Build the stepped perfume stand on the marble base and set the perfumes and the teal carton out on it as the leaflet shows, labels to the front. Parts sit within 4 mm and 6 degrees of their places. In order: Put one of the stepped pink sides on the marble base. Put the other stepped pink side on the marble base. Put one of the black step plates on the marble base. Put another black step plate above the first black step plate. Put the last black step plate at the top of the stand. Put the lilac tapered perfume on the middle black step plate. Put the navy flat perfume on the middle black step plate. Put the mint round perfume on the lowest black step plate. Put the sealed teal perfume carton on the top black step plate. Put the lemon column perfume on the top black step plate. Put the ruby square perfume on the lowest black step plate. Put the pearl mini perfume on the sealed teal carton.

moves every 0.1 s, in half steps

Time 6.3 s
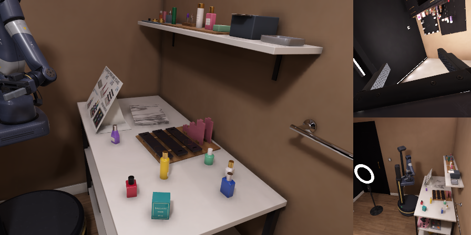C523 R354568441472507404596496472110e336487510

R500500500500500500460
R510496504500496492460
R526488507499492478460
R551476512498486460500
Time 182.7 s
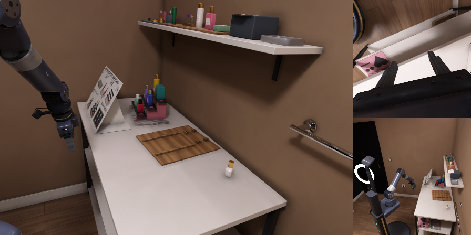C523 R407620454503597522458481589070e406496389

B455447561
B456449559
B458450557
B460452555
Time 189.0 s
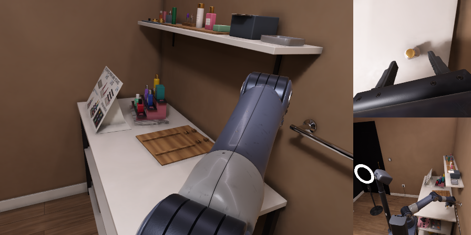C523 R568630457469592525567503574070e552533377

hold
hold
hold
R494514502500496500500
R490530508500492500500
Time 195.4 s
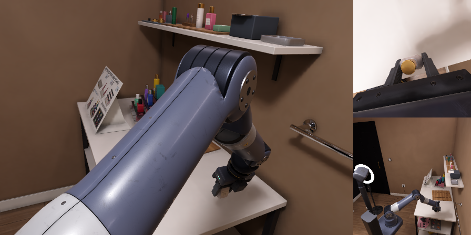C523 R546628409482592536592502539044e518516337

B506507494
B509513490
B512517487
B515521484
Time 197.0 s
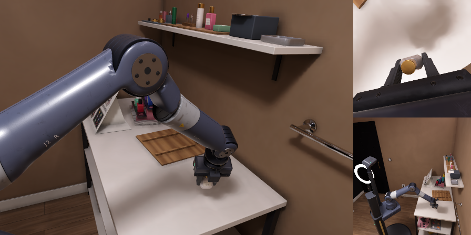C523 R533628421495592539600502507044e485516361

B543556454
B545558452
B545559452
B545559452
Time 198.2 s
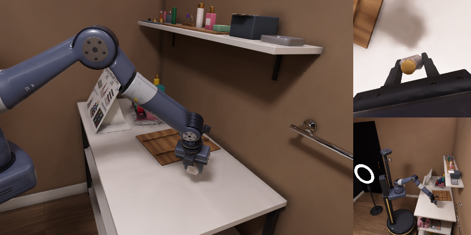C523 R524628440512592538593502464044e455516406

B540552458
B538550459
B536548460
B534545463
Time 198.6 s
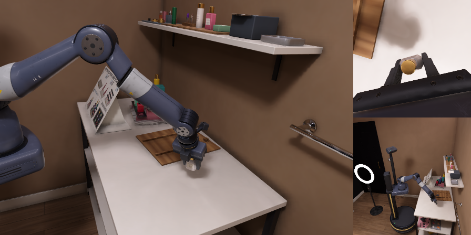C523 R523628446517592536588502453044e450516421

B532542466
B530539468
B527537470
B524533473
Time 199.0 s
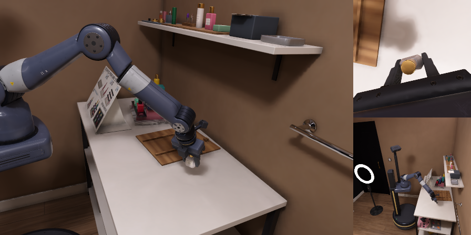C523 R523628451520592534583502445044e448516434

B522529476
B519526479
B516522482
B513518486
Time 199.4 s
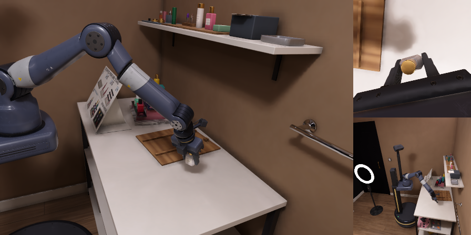C523 R523628454522592533580502440044e447516442

B510514489
B507510492
B504505496
hold
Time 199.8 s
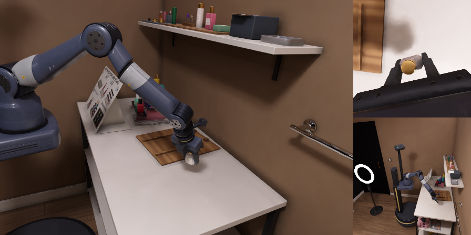C523 R523628455523592532579502438044e447516445

hold
hold
hold
R491492520500502500500
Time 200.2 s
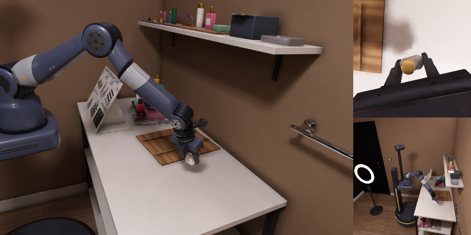C523 R523628456523592532579502438044e447516445

R485484541500506500500
R478474569500508500500
R471468588500510500500
R465464604500512500500
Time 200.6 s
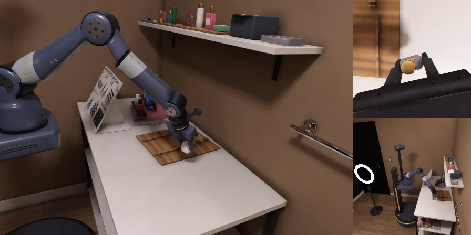C523 R518623471525592530574502433044e443509453

R464462608500514500500
R464462610500514500500
R464462608500514500500
R464462608500512500500
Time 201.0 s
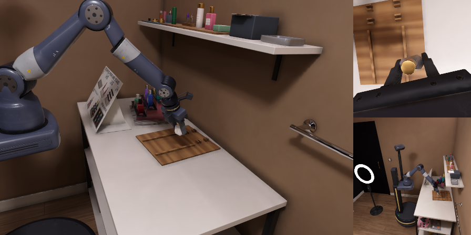C523 R511615495528592526567501425044e436500467

R464462608500512500500
R464462608502514500500
R466462607502514500500
R464464608500514500500
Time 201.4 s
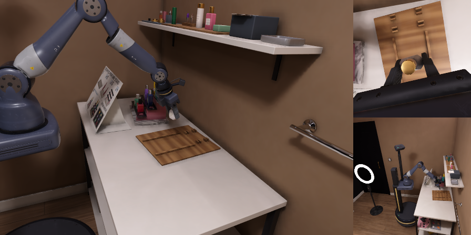C523 R503607518531592523559500419044e428494480

R464462608500514500500
R466462606500514500500
R466462607502514502500
R464462608502514500500
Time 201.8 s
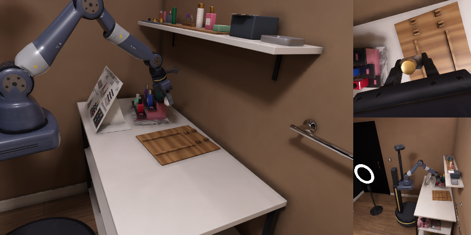C523 R496600542533592519550500413044e421493491

R464462606500514500500
R466464606500514500500
R466464607500514500500
R466462606502512500500
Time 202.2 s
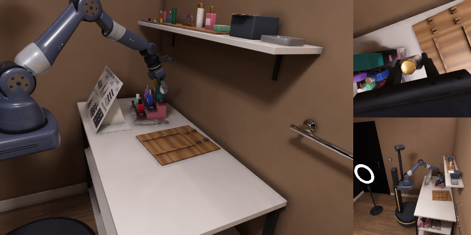C523 R489592566536592514540499408044e415495503

R466462606502512500500
R465466604500514500500
R467470601500512500500
R474480584502508500500
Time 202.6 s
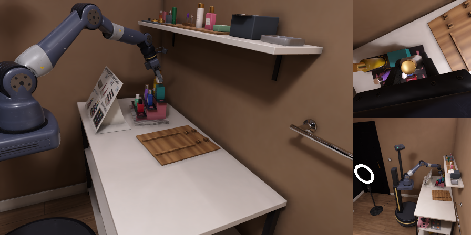C523 R482586588537592511532498405044e411503515

R483492564502506500500
R493508542
R499518527
R502514510
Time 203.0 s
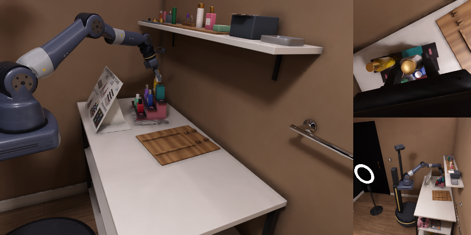C523 R481588597538592510530498404044e411512522

hold
hold
hold
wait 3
R501498496
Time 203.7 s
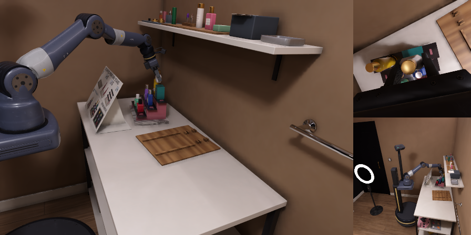C523 R481588597538592510530499405044e411513522

hold
hold
R499496496
hold
R500498498
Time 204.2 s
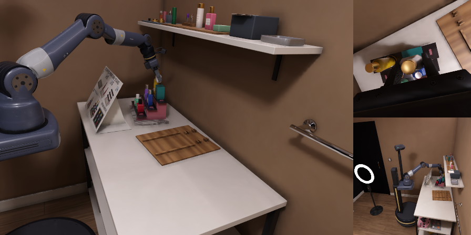C523 R481588597538592510530499405044e411513522

R502504498
R504508499
R506508499500502500500
R506506499
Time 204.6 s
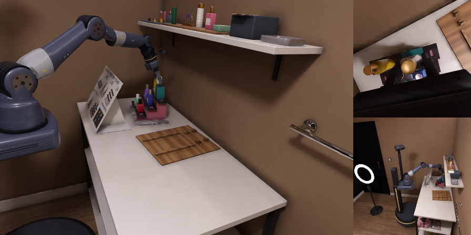C523 R482590597538592510529499404044e412514523

R506506499
R506506499
R506508499
R504508499
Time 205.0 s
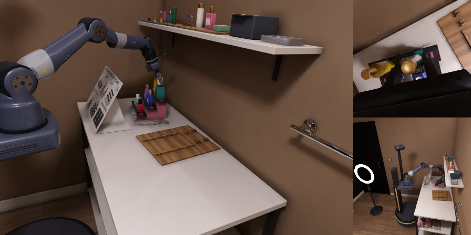C523 R483592597538592510529498404044e413517524

R502508498
R500508498
R499508496
R500504498
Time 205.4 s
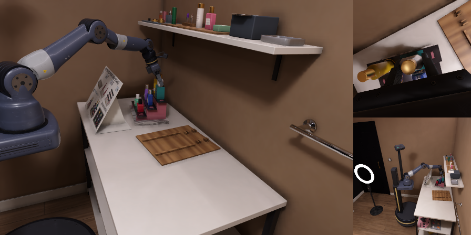C523 R483594597538592510529499404044e413518524

R499498496
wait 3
R500498498
hold
R500498498500500500521
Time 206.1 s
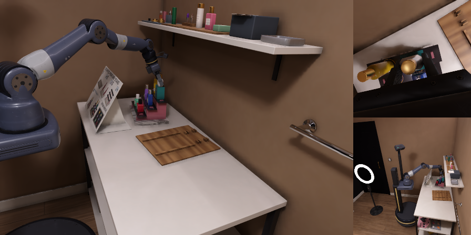C523 R483594597538592510529499404044e413518524

hold
hold
hold
hold
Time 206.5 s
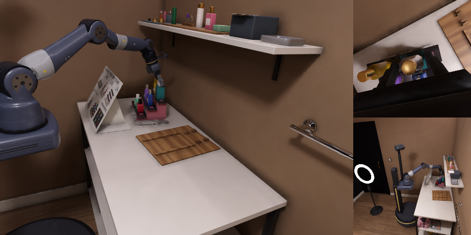C523 R483594597538592510529498404065e413518524

hold
R497496496
R493482495
R484464493
R476446490
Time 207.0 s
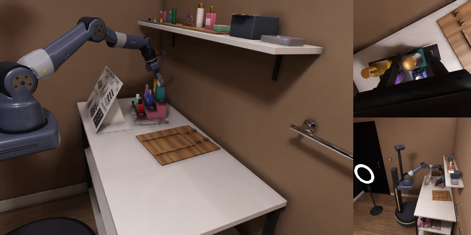C523 R483592597538592510529499404065e412515523

R472432489
R469424487
R467424487
R467426487
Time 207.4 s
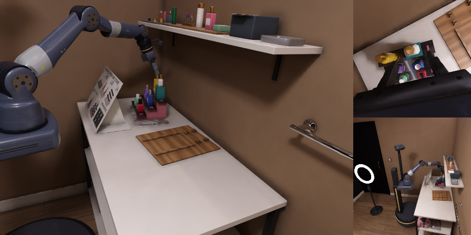C523 R476576595538592510529499404065e407504519

R469426487
R476440490
R483458493
R491478495
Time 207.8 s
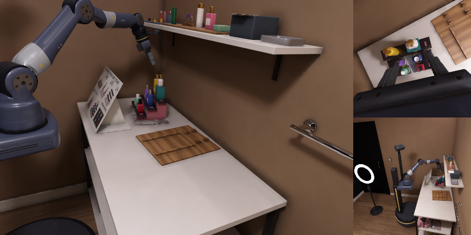C523 R471563594538592510529498404065e403498516

R495490495
hold
hold
R500498498
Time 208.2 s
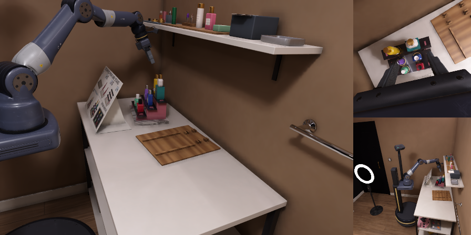C523 R470562594538592510529498404065e403497516

hold
hold
hold
hold
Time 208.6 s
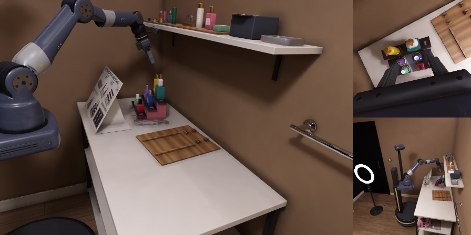C523 R470562594538592510529498404065e403498516

done
